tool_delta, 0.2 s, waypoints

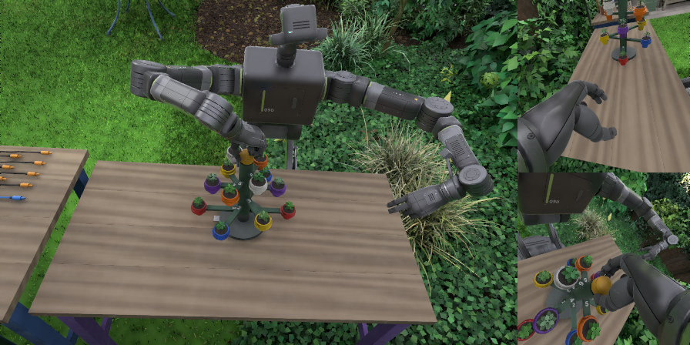R 13 667 663, -2 100 0, 88 1 47, 34, tips 14 22 124, 24 70 125, 6 72 126, -10 40 65, -21 39 58. L 515 816 626, -17 91 37, 90 0 43, 60, tips 15 -9 124, 24 -84 125, 6 -84 125, -10 -40 66, -21 -39 59. Base. Camera 998, 5 74 67, 100 -7 0

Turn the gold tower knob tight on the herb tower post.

R500501499500500563484t503524493i499488497m499487495r500500497l501501497 L500500500500500500499t500500500i500500500m500501500r500500500l500500500 B500500500
